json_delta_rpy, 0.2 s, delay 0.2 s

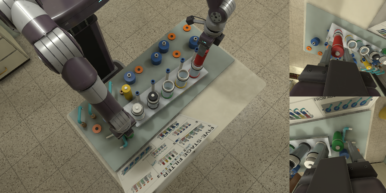R 531 -183 989, 0 0 -100, 2 -100 0, 65. L 524 273 1115, -1 0 -100, 18 -98 0, 40. Base. Camera 716 -197 1854, -27 19 -95, 67 74 -4

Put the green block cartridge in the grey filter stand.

{"right": {"position": {"x": -0.2, "y": -0.2, "z": -1.0}, "rotation": {"roll": 0.2, "pitch": 0.0, "yaw": 0.0}, "grip": 0.27}, "left": {"position": {"x": -0.2, "y": 0.1, "z": -32.9}, "grip": 0.32}}
